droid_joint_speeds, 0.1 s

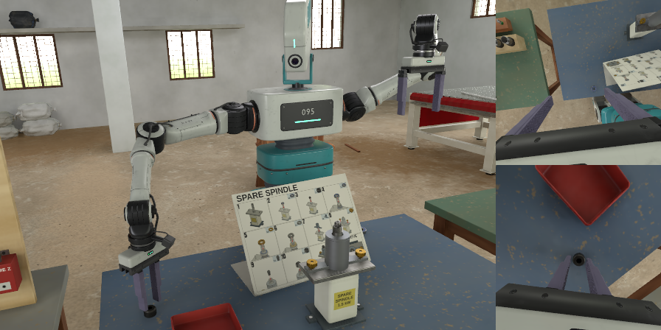R joints 81 76 -110 68 -81 63 -47, 403 -607 43, 0 0 -100, 60 -80 1, 37. L joints 144 58 -103 103 -53 115 -130, 342 300 478, 0 0 -100, 0 -100 0, 128. Torso joints 391. Base. Camera 1352 -633 689, -91 31 -29, 33 94 -4

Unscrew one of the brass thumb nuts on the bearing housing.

[0.45, 0.12, 0.24, 0.51, -0.27, 0.67, 1.23, 0.73, -0.01, -0.01, 0.00, -0.01, 0.00, 0.00, -0.01, 0.00, 0.000, 0.000, 0.000, 0.00]
